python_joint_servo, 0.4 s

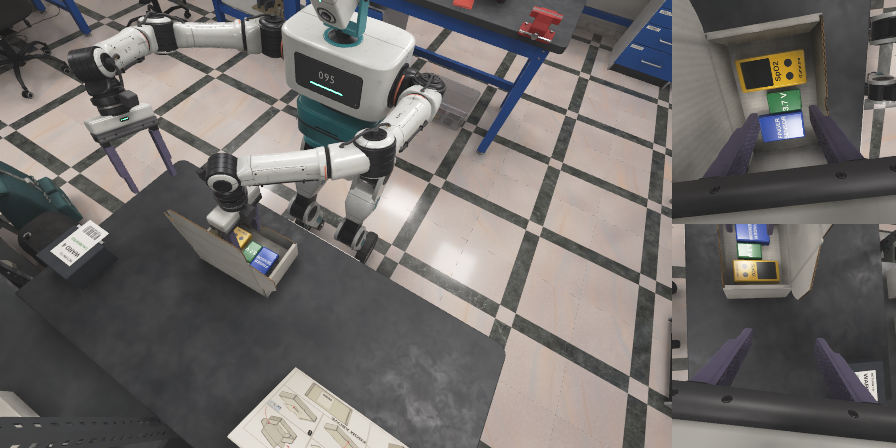R joints 96 50 -77 81 -78 84 -47, 580 -238 206, 24 37 -90, 96 -22 17, 86. L joints 100 2 -102 57 -75 86 -37, 554 5 101, 1 -1 -100, -100 -1 -1, 69. Torso joints 346. Base. Camera 809 375 847, -48 -22 -85, -50 86 6
right.servo_j([1.678, 0.865, -1.351, 1.406, -1.362, 1.468, -0.815])
right.gripper.move(0.086)
left.servo_j([1.751, 0.044, -1.772, 0.992, -1.313, 1.500, -0.637])
left.gripper.move(0.069)
torso.move(0.346)
base.move(0.000, 0.000, 0.000)

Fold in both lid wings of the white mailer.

right.servo_j([1.677, 0.855, -1.352, 1.400, -1.364, 1.465, -0.810])
left.servo_j([1.834, 0.393, -1.677, 1.270, -1.284, 1.464, -0.723])
left.gripper.move(0.079)
